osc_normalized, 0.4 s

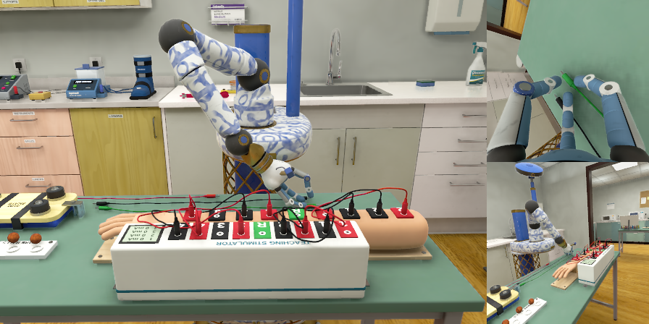R 378 136 829, 0 73 -69, 0 -69 -73, 24, tips 0 -20 147, 17 10 147, -17 10 147. Base. Camera 1356 -24 1297, -94 -1 -34, -1 100 -2

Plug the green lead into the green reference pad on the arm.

[0.002, 0.004, -0.060, 0.000, 0.000, 0.000, 0.67, 0.000, 0.000, 0.000, 0.000, 0.000, 0.000, 0.000, 0.000, 0.000, 0.000, 0.000, 0.000]
